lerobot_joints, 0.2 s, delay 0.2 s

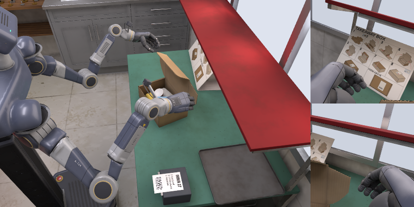R joints 49 64 -55 94 50 -61 43, 636 -199 245, 36 45 -81, 93 -16 33, 40, tips 15 19 124, 21 74 125, 4 74 125, -12 75 122, -27 77 109. L joints 13 51 9 76 28 -72 29, 700 261 227, 44 -66 -61, -87 -48 -10, 37, tips 15 -22 124, 21 -73 125, 5 -74 125, -12 -75 122, -28 -77 109. Torso joints 581. Base. Camera 278 -834 982, 25 65 -72, 93 -37 -1
{"right_j1.pos": 48.7, "right_j2.pos": 64.2, "right_j3.pos": -55.1, "right_j4.pos": 93.8, "right_j5.pos": 50.4, "right_j6.pos": -60.6, "right_j7.pos": 43.1, "right_grip.pos": 42, "right_thumb_x.pos": 15.4, "right_thumb_y.pos": 18.8, "right_thumb_z.pos": 124.1, "right_index_x.pos": 21.1, "right_index_y.pos": 74.0, "right_index_z.pos": 125.3, "right_middle_x.pos": 4.2, "right_middle_y.pos": 73.9, "right_middle_z.pos": 125.3, "right_ring_x.pos": -12.2, "right_ring_y.pos": 74.6, "right_ring_z.pos": 121.9, "right_little_x.pos": -27.2, "right_little_y.pos": 76.6, "right_little_z.pos": 109.3, "left_j1.pos": 13.2, "left_j2.pos": 51.0, "left_j3.pos": 8.6, "left_j4.pos": 76.2, "left_j5.pos": 28.5, "left_j6.pos": -71.8, "left_j7.pos": 28.5, "left_grip.pos": 38, "left_thumb_x.pos": 15.4, "left_thumb_y.pos": -21.9, "left_thumb_z.pos": 123.8, "left_index_x.pos": 20.7, "left_index_y.pos": -73.0, "left_index_z.pos": 125.3, "left_middle_x.pos": 4.5, "left_middle_y.pos": -74.3, "left_middle_z.pos": 124.6, "left_ring_x.pos": -12.4, "left_ring_y.pos": -75.2, "left_ring_z.pos": 121.8, "left_little_x.pos": -27.6, "left_little_y.pos": -76.9, "left_little_z.pos": 109.1, "t1.pos": 580.5, "forward.pos": 0.0, "left.pos": 0.0, "turn_left.pos": 0.0}

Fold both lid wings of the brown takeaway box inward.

{"right_j1.pos": 39.3, "right_j2.pos": 65.5, "right_j3.pos": -48.5, "right_j4.pos": 69.7, "right_j5.pos": 61.6, "right_j6.pos": -52.6, "right_j7.pos": 43.6, "right_grip.pos": 42, "right_thumb_x.pos": 15.4, "right_thumb_y.pos": 18.1, "right_thumb_z.pos": 124.1, "right_index_x.pos": 21.0, "right_index_y.pos": 74.1, "right_index_z.pos": 125.4, "right_middle_x.pos": 4.3, "right_middle_y.pos": 73.8, "right_middle_z.pos": 124.9, "right_ring_x.pos": -13.0, "right_ring_y.pos": 75.1, "right_ring_z.pos": 122.1, "right_little_x.pos": -27.3, "right_little_y.pos": 76.7, "right_little_z.pos": 109.3, "left_j1.pos": 13.2, "left_j2.pos": 50.9, "left_j3.pos": 8.5, "left_j4.pos": 76.3, "left_j5.pos": 28.5, "left_j6.pos": -71.9, "left_j7.pos": 28.5, "left_grip.pos": 41, "left_thumb_x.pos": 15.4, "left_thumb_y.pos": -19.8, "left_thumb_z.pos": 124.0, "left_index_x.pos": 20.6, "left_index_y.pos": -73.9, "left_index_z.pos": 125.4, "left_middle_x.pos": 4.5, "left_middle_y.pos": -74.2, "left_middle_z.pos": 124.7, "left_ring_x.pos": -12.5, "left_ring_y.pos": -75.0, "left_ring_z.pos": 121.8, "left_little_x.pos": -27.6, "left_little_y.pos": -76.7, "left_little_z.pos": 109.1, "t1.pos": 580.7, "forward.pos": 0.1, "left.pos": -0.2, "turn_left.pos": 0.0}
